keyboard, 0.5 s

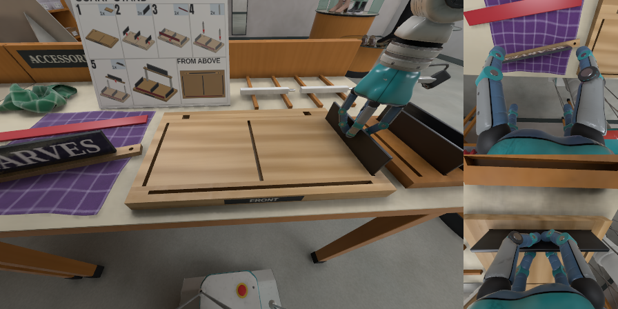R 263 210 267, -4 100 -3, -65 -5 -76, 5, tips 0 -9 121, 9 0 123, 0 9 123, -9 0 123. L -366 16 210, 0 100 0, 64 0 77, 126, tips 0 73 123, 73 0 123, 0 -73 123, -73 0 123. Base. Head -5 47. Camera 267, 0 73 68, 100 0 0

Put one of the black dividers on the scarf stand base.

R> z19 thumb 0 -32 18 index 44 0 29 middle 0 45 30 ring -45 0 30
